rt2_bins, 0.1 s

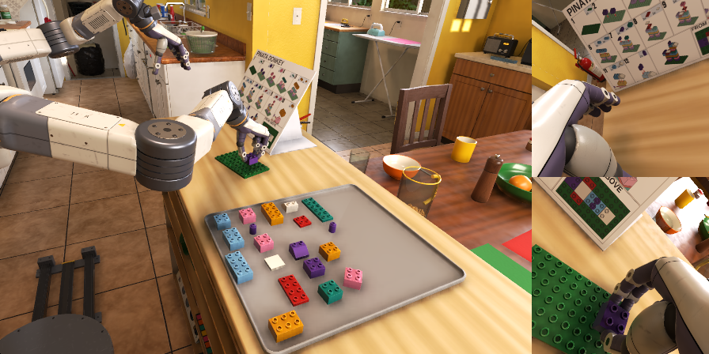R 658 -305 51, 1 0 -100, 99 -10 1, 27, tips 16 25 124, 24 66 125, 7 67 125, -10 42 56, -22 41 51. L 624 32 248, 0 0 -100, -100 0 0, 96, tips 15 12 123, 21 -106 124, 4 -106 125, -13 -107 122, -28 -104 102. Camera 29 -944 495, 64 59 -50, 69 -72 4

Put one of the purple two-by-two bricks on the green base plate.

0 129 128 125 128 128 128 222 128 128 128 128 128 128 128 128 128 128 128 128 128 128 128 128 128 128 128 128 128 0 128 128 128 128 128 128 128 128 128 128 128 128 128 128 128
